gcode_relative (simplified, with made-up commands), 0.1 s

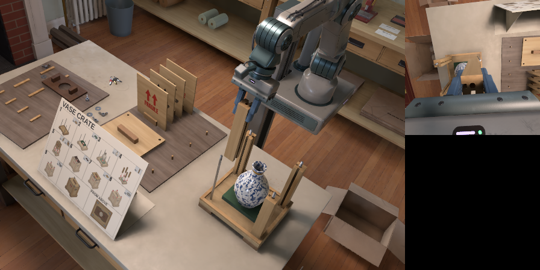R 58 -621 474, -1 -20 -98, -100 1 1, 34. Base. Camera 381 -1308 1095, -39 61 -70, 76 63 13

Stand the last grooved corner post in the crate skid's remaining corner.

G91 G1 X-9.4 Y-1.9 Z-3.0 A0.0 B0.0 C0.0 S23.5
